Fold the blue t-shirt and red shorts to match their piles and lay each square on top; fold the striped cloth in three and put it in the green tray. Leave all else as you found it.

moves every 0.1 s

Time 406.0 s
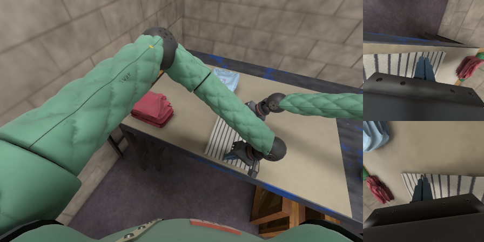C553 R575671384448582524574557466001e679561292 L550671328448582524425443534002e480559359 E500552

L498499500
hold
hold
R498498497
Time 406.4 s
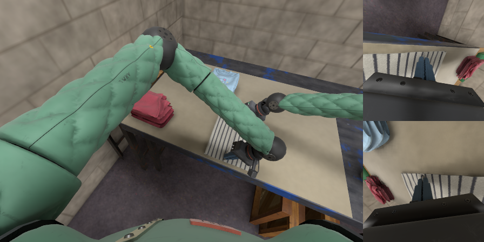C553 R575671384448582524575557466001e679561292 L550671328448582524425443534002e480559359 E500552

R496498497 L498499499500500501500
hold
hold
hold
R497498499500499500515 L498498500500500500514
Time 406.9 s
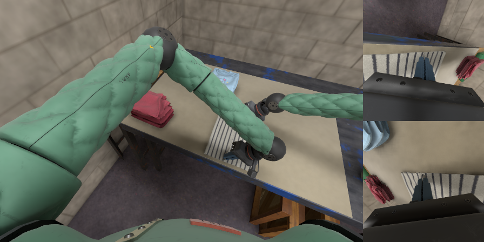C553 R574671384448582524575557466001e679561292 L549671328447582523426443534002e480559359 E500552

R496497499 L497497500
R496496500 L496496500
R497495500 L496496500
R499492499 L499493499
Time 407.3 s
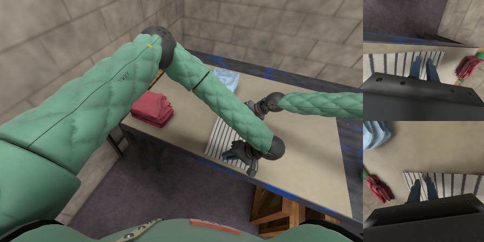C553 R573670384448582524575557466016e679561293 L548670329447582523426443534016e479559360 E500552

R502489497 L503489497
R506486495 L507486495
R509485494500500500505 L509485494500500499505
R514486492498501496500 L513486493499500495500
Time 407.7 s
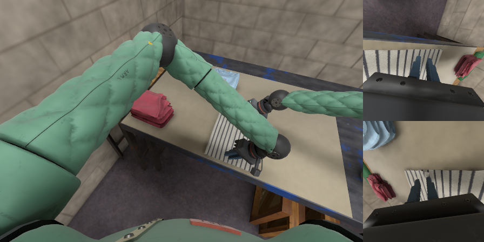C553 R576666383448582524575557466016e681560289 L551666327448582523425443534016e481557359 E500552

R517488491496501492511 L517488492497500491511
R520489489495500489500 L521490490495500489500
R525490488495499487506e503489495 L524491488494500488507
R529491486494500486500e502489496 L528492487494500487500
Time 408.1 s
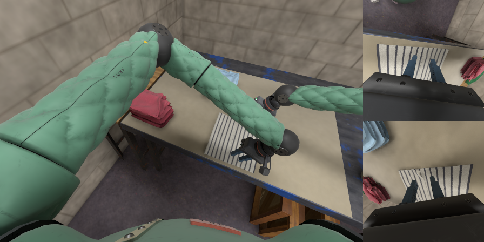C553 R585662379460590519582544463033e683555285 L560662324460590518418456537034e478558360 E500552

R528493485494500487505e502491497 L529493486494500487505e498510500
R528496485494500487500 L527497487494500487500
R525499487494500487504 L524499488495500487504
R521504489494500487500 L521504489495500487500
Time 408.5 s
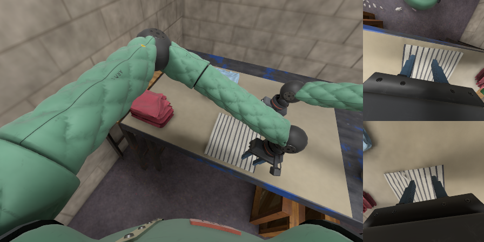C553 R597660374477597511588526460042e684552282 L571660319477597510412475540043e476562361 E500552

R518508491494500488504 L518507491495500488503
R516510492495500489500 L515511492495500489500
R514511492496500490500 L513512492496500490500
R510510493497500492500 L511510493497500492500
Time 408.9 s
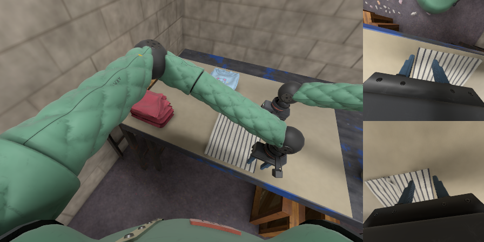C553 R604665370492600504591509459046e683552284 L578665316492600504409491541046e473570361 E500552

R508508494497500494500 L508508495497500494500
R505504497 L504505497
R501501498499500498500 L501501498500500498503
hold
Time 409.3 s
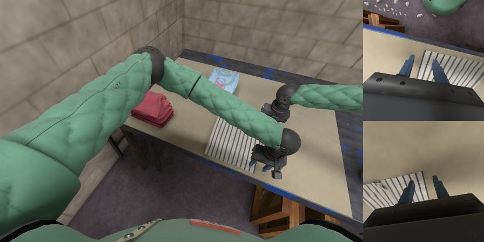C553 R606667369497600501591503458046e682552286 L581667314497600501409497541046e471574360 E500552

L499498499500500500500
hold
hold
hold
hold
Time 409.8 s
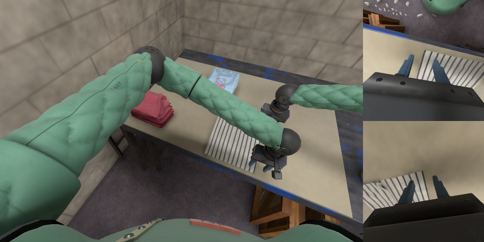C553 R606667369498600501591502458046e682552286 L581667315497600501409497541049e471574360 E500552

R500502499 L499503498e503501499
R501507499 L499508498
R502512499 L499512498
R501514499 L499514498
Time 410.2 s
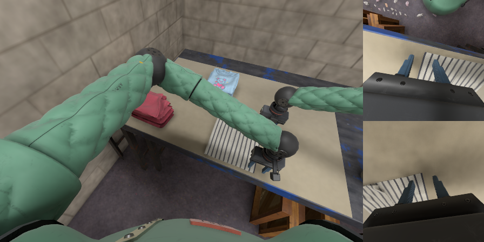C553 R607672369498600501591502458046e682553287 L581672314497600501409497541049e472575360 E500552

R500513499 L499513498
R499509499500500500496 L499509499500500500493
R498504499 L498505500
R497500500501500500491 L496501500501500500488
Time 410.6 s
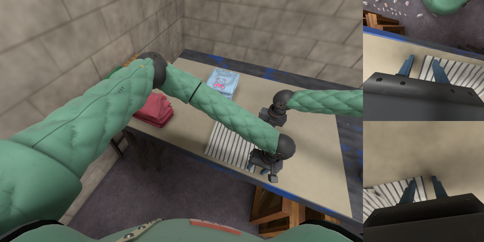C553 R607675369497600501591503458036e681555288 L581675314497600501409497541038e473578360 E500552

R496500501 L495501501
R496500501500500501495 L496501501500500500494
R495500501 L495501502
R496500501500500500494 L495501502500500501494
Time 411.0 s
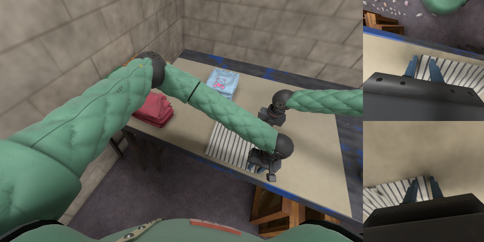C553 R606675370497600501591504458031e681555289 L580675315497600501409497541030e472577360 E500552

R495500501 L495501501501500501500
R495500500501500501494 L496501501501500501492
R495500500 L495501501
R496500500500500501493 L495501501501500501496
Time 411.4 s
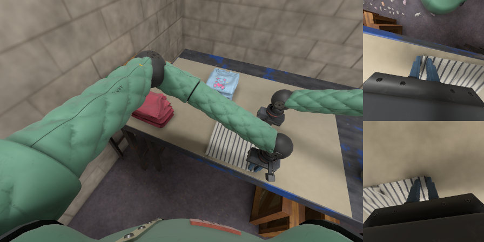C553 R604675371496600502591505458012e681555290 L578675316496600502409495541012e471577360 E500552

R496500500500499501500 L495501501
R496500500501500501495 L495501500501500501494
R495500500501500501495 L495501501501500501494
R496500500500500501495 L495501500
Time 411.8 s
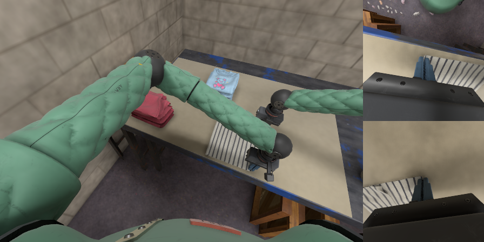C553 R603675371494600503591507459003e681556290 L577675316494600503409494541003e471576360 E500552

R497500500
hold
hold
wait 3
R498497499500500499500 L497498500499500499500
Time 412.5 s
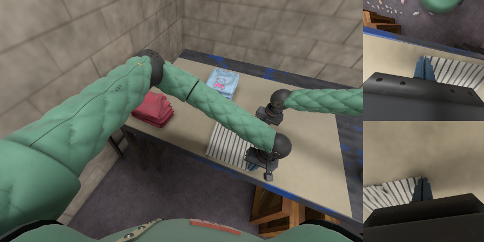C553 R603675372494600503591507459002e680556291 L576675316494600503409494541003e470576361 E500552

R497494500499500498500 L496495500
R496490501499500497500 L495491501499500497500
R495488501499500496500 L495488501499500496500
R493486500498500495500 L494486501498500496500e486496504
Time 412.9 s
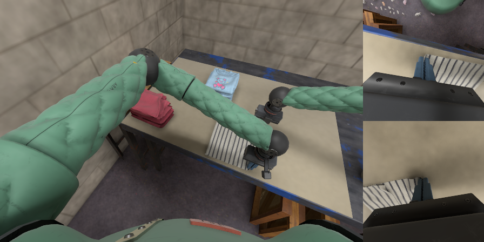C553 R601672372497600501591503458002e680555292 L575672317498600501409498541003e466575361 E500552

R492485501498500495500 L493485501498501496500
R491484503498500495500 L491485503498500495500
R489484504497500495500 L489485504498500495500
R486484505497500494500 L487485505497500494500
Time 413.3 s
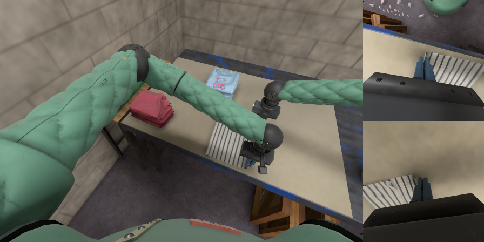C553 R599667373503600499591496458002e677552297 L572667318504600498409504541003e458573363 E500552

R484484506497500494500 L484484506497500494500
R482485507497500493500 L482485507497500494500
R480485508497500493500e478492533 L480485507497500494500
R478486508497500493500 L478486508497500493500
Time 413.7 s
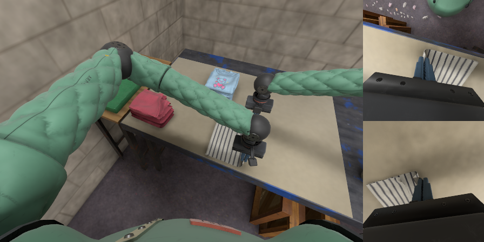C553 R591661376513599494590486459002e671549307 L565661321513599494410514541003e444572365 E500552

R476487509497500493500 L476488509497500493500e459501500
R474490510497500493500 L475491509497500493500e456502499
R473492511497499492500 L474493511497500493500e455504497
R474495510496500492500 L474495510497500493500e455506495
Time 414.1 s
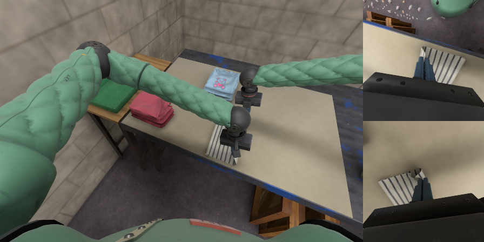C553 R582657381523597490588475460002e661546320 L556657325523597490412525540003e426572364 E500552

R473497510496500493500 L474497510497500492500e454507493
R475500510497500493500 L476500510497500493500
R475502509497500493500 L476504510496500493500
R477505509497500493500 L477506508496500493500
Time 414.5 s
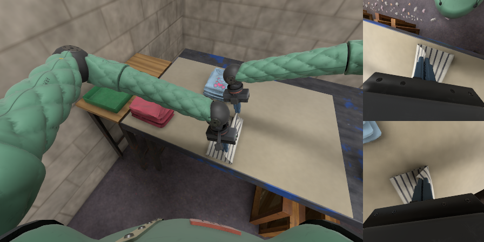C553 R573657384532594485585465461002e648546333 L547657329531594486415534539003e409574361 E500552

R479507508497500493500 L479507508497500493500
R481508507497500493500e466507526 L482508507498500494500
R483509507498500493500e465507525 L483510506497500494500
R485510505498500494500 L485511505497500494500
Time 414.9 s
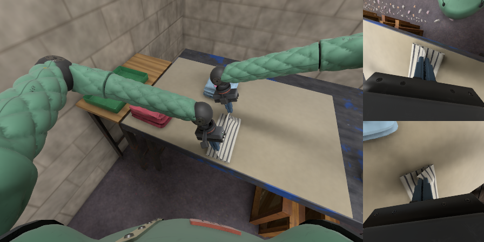C553 R564661389541589481581454463002e636548343 L539661333541589481419545537003e395580356 E500552

R488510504498500495500 L488511504498500494500
R490510503498500495500 L491510503498500495500
R492510502498499495500 L492510502498500495500
R494509502498499496500 L493510501498500496500
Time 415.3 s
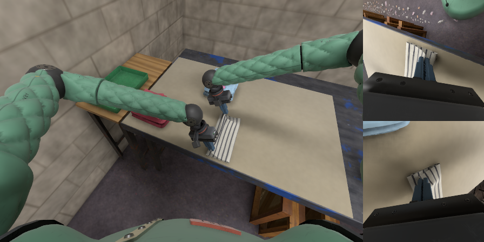C553 R561666390548585478578448465002e628551348 L535666335548585478423552535003e388585351 E500552

R495508501498500496500 L494509501498500496500
R496507500499500496500 L496507501499500497500
R496506500499500497500 L497506500499500497500
L499503499e499505498
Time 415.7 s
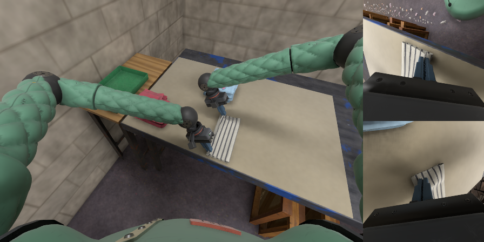C553 R559670391552582476575443466002e623554351 L533670336552582476425557534003e384589348 E500552

Le501499501
L500499498
hold
hold
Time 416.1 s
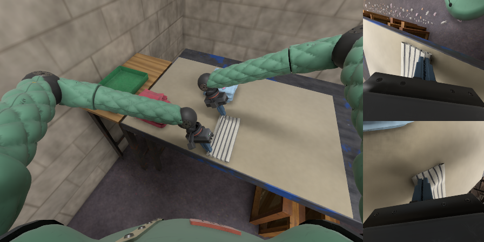C553 R559670391552582476575443466002e622554351 L533670336552582476425557534003e384589349 E500552

hold
R500499500
hold
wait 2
R501497498500500499516 L501497498500500500515
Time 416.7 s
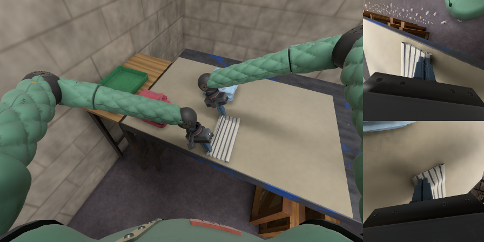C553 R559670391552582476575443466002e623555351 L533670336552582476425557534003e384589349 E500552

R502496498 L502496498
R503496498 L503496497
R502495498 L502496497
R499492499 L499493499
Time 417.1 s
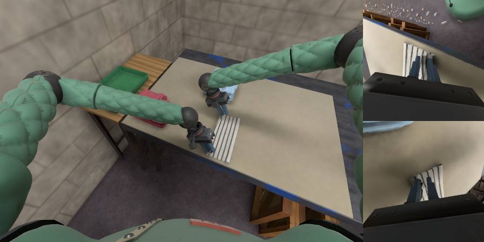C553 R560669391552582476574443466018e623554350 L534669335552582476425557534018e385588349 E500552

R494489501 L494489501
R491486503e489497506 L491487503e495498498
R490485503500500500500e489496506 L490486503e491493498
R491486502e490497505 L491486503e492492498
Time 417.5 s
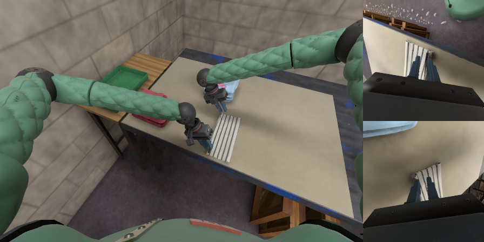C553 R557663392552582476575443466018e622551351 L531663337552582476425557534018e382586349 E500552

R493487502501501500503 L493487502501500500503e494491499
R497491500503505501503 L496492499503505501500
R499493500505509502500 L499493498505509502500
R501494499507511503500 L501494498507512503500
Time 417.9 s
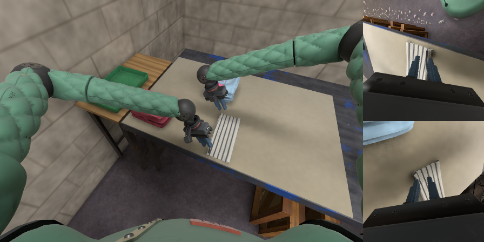C553 R556661393550584476573445459021e623549351 L530661337550583476427555541021e382581349 E500552

R501494499508513503503 L501495498508513503503
R502494498509514503500 L501495498509514503500
R502495498509514503500 L501495497509514504500
R503495499509515504500e512502493 L502494496509515504500
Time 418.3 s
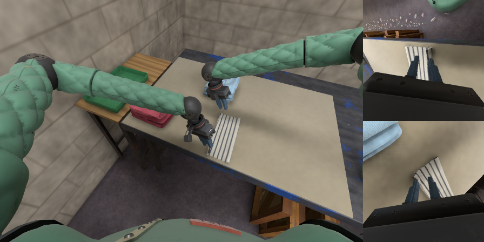C553 R557659393540589478564456437024e629549347 L531659336540589478436544563024e387576353 E500552

R503495499509515504504 L502495496509515504504
R503495499510515503500 L502496496510515503500
R503497498510516503500 L502497496510516503500e519484510
R503497498510517504500 L502497496510516504500e521484510
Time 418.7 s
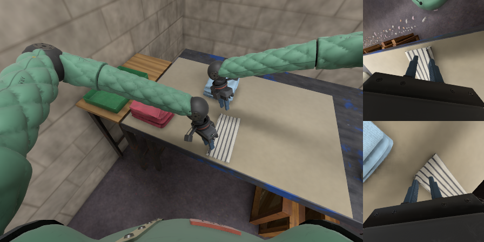C553 R558658392531593483550469419028e636549343 L532658335531593483450532581028e394570357 E500552

R504497498510516504505 L503496496510516504505e522486509
R504497498509516504500 L503498495510517504500e522488508
R503498497508517504500 L503498495510517504500e522487508
R504498498506518504500 L503499495508517504500e523489507
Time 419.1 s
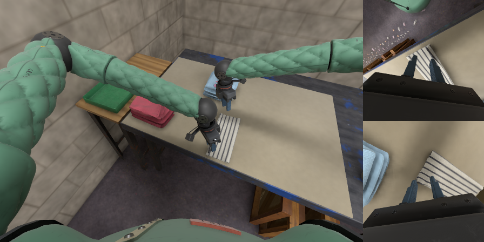C553 R560657392522597488530482406033e643549337 L533657334523597490470517594033e403563361 E500552

R504499498504518504503 L503500496507517504503e523490506
R505500498503517504500 L504501496506517504500e523490506
R505502497503517504500 L504501495506517504500
R505502496503517504500e508508493 L505502495506516504500
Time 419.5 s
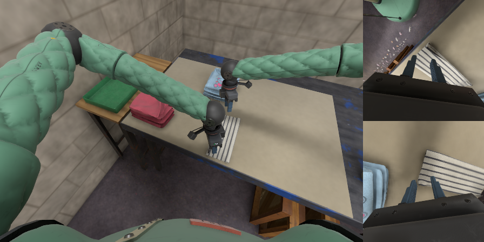C553 R562658391513598488506487401036e649551333 L535658332515599493493508599036e412558363 E500552

R505502497502517504500 L505502495506516504500
R505502497502515504500 L505503495506515504500
R505503497502514503504 L505503495505514503504
R505503497502514503500 L505504495505514503500
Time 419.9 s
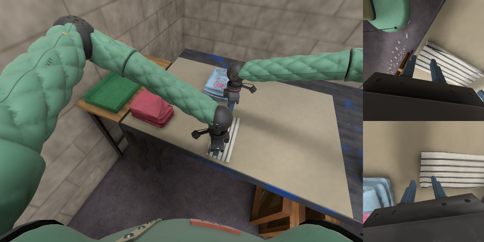C553 R564660391506599489485490402040e654553328 L537660331509600499514500599036e421555365 E500552

R504503497502513503500 L504504496505513503505
R505503497502512503500 L504503496505512503500
R504503497502511503500 L505503496504511503500
R504503497502511502500e504505496 L504503496503510502500e517496500
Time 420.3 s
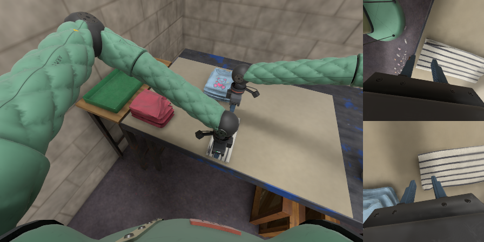C553 R567662390500600491469492405040e658555324 L539662330505600503531495595041e429553366 E500552

R503503497502510502503e502502498 L503503497503509502500
R502502497501508502500 L502502497503508502500
R502502498501506502500 L502502497503506502500
R501499499501504501500 L502500498502504501500
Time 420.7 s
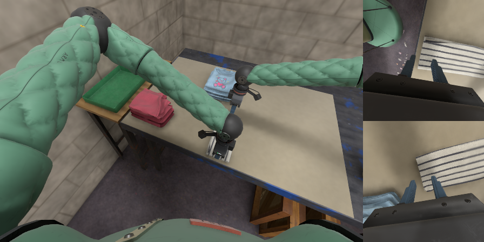C553 R568662390497600493460492409040e660555322 L540662329503600507540493591041e435550366 E500552

hold
hold
hold
hold
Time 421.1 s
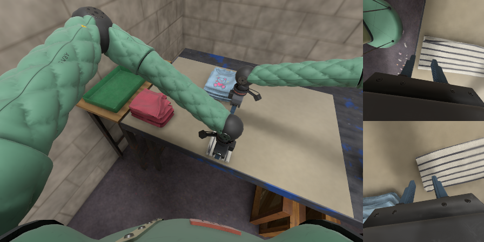C553 R568662390496600493459492409043e660555321 L541663329503600507542492591041e436550366 E500552

hold
R499503499 L499503498
R499507499 L499507498
R499512499 L499512498
R498513500 L499514499
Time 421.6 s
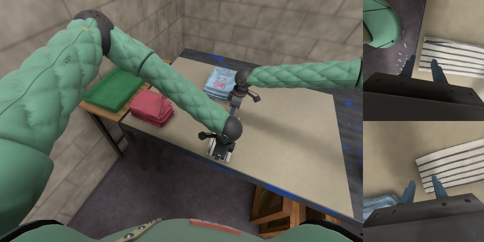C553 R568666390496600493459492409043e659556322 L541666329503600507541492591041e436552366 E500552

R498515499 L499516499
R499514499 L499514499
R499513499 L499513498
R499509499500500500493 L499510499500500500495
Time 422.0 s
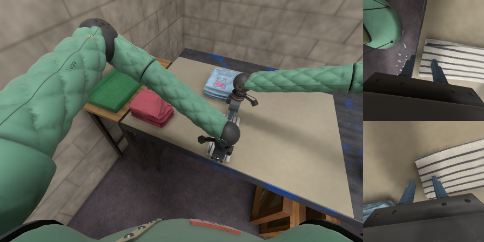C553 R568671390496600493459492409043e658560323 L541672329503600507541492591041e437557366 E500552

R498505498 L499505500
R498501496499500500488 L500500501501500499490
R497500495 L501500502502500499500
R497499495498500501494e495502505 L501500503502500499493
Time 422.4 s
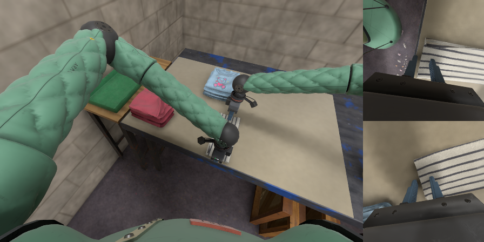C553 R567673389496600492459492409031e658561324 L541674329503600508542492591032e437558366 E500552

R497499495498500501500 L502500504502499499500
R498499496498500501494 L502500504503499499494
R498499496497500501500 L502501504504500498500
R498499495496500501490 L501500504504500498490
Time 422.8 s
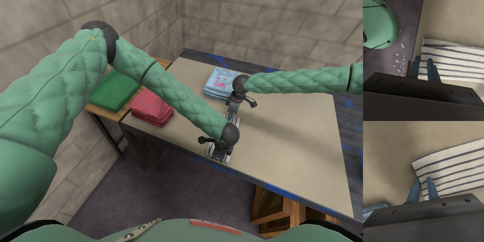C553 R567673388495599489459488410019e658560324 L542673331504599511541488590020e437558366 E500552

R498499495496500502490 L501501504504500498490
R498500495496500502495 L501500503504500498495
R498500495497500501495 L501500502503500498495e501501500
R497500495499500500495 L501500503502500499495e503499500
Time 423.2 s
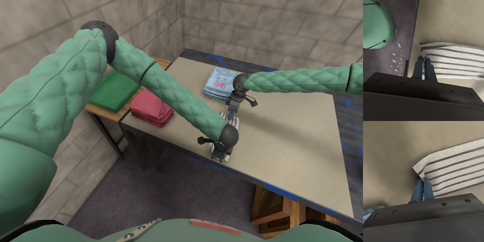C553 R566672387493598484459482410004e658561324 L542673332507599515541483590004e437558367 E500552

hold
hold
hold
R499503497500500500490
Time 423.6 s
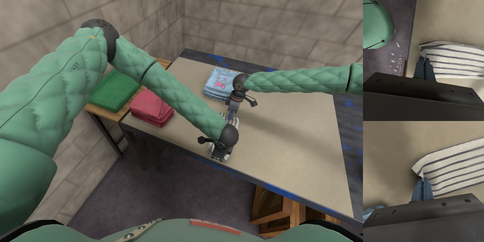C553 R566672387493599484459483410004e658561324 L543673333507598516541482589004e438557367 E500552

hold
hold
hold
R499498497 L499496499
R499493497499500500500 L499491499501500500500
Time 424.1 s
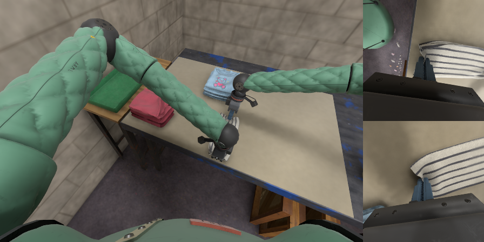C553 R566672386493598484459483410003e658561324 L542672333507598516541482590004e438557366 E500552

R499488498 L499486499
R499483499499500501500 L499482499502500499500
R499479499499500501500 L498480499
R499477498498500500500e499491502 L498479499502500499500
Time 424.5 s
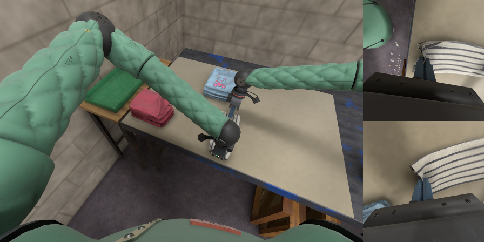C553 R566666385491598483459481411003e659559322 L542666333508598518541480589004e436553366 E500552

R499476499498500500500 L498477500502499499500
R498475500 L497476500503500499500
R497474500499500501500 L495474501502500499500
R495472500498500501500 L494472502502500499500e490480499
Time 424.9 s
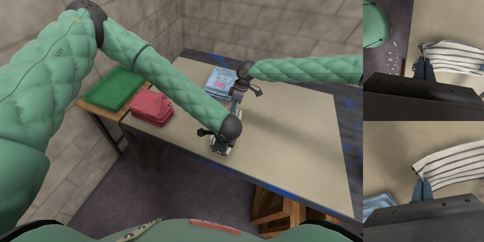C553 R565655386491598481459479411003e660554321 L541655334509597521540477589004e434546366 E500552

R492471502 L492471502502500499500e490478498
R490470503 L491471503502500499500
R488471504499500500500 L489472503502500499500
R487474504498500500500 L488474504
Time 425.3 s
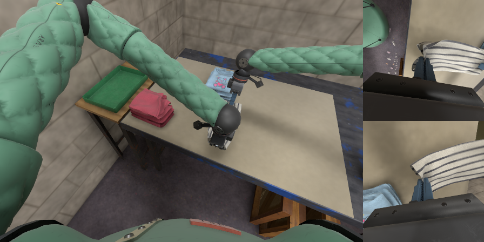C553 R561644388490597479459477412003e659550322 L537644335511596524540474588004e428537365 E500552

R486476505 L487477505501500500500
R486479505 L486480506501500500500
R484482506e486493514 L485483505
R483484506e486494514 L483484506
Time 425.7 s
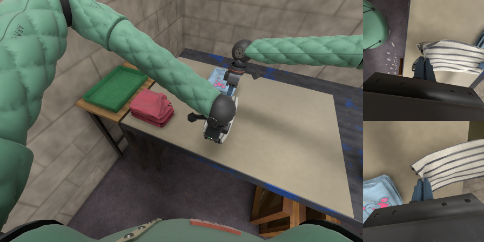C553 R555637390490597478459476412003e656547326 L532637338511596525540473588004e421530363 E500552

R482486506e486497514 L481486507
R482489506e483500516 L482489506
R482490507e484499515 L483491506
R484492506500500501500e484500514 L483493506
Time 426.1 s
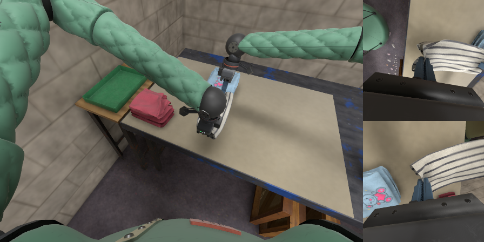C553 R549633393490597478459476412003e652545330 L525633341511596525540473588004e412526361 E500552

R485492505e487501513 L485493505e483495495
R488495503 L488495503
R493496502 L494496502
hold
